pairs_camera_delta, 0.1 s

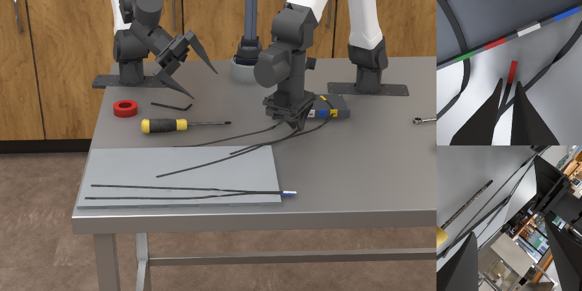R -37 -143 1651, 71 67 -24, 69 -73 0, 75. L 179 -46 1627, 1 87 49, 84 26 -48, 16. Camera 754, -1 -88 -48

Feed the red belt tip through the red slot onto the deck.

R: position x=+0 y=+0 z=+0 | L: position x=+0 y=+2 z=+1 grip=-1
